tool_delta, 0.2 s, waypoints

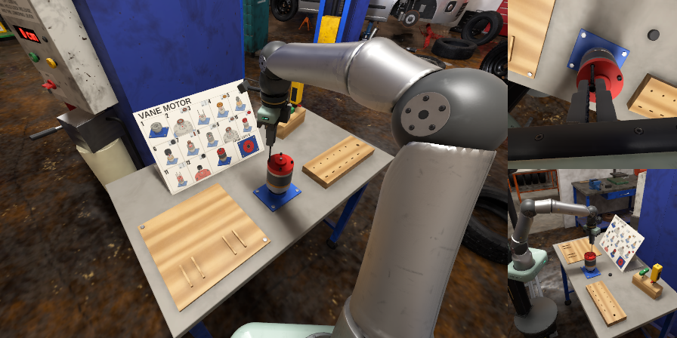R 50 416 532, 0 100 -1, 38 1 92, 7. Base. Head 2 45. Camera 645, 0 71 71, 100 0 0

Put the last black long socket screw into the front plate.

R500500522500500500493 B500500500 E499500
